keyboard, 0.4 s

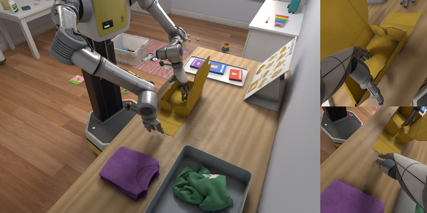R -66 811 645, -23 88 -41, 42 47 78, 38, tips 30 105 101, 29 152 109, 5 166 110, -19 154 109. L 96 832 1033, -17 96 22, -59 -28 76, 104, tips 8 20 129, 25 -124 128, 6 -125 128, -11 -125 125. Base. Camera 1633, 0 68 73, 100 0 0

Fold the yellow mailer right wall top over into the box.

R> f3 w1 x1 L> d9 f19 s5 thumb 1 3 -3 index 0 -2 0 middle 0 3 1
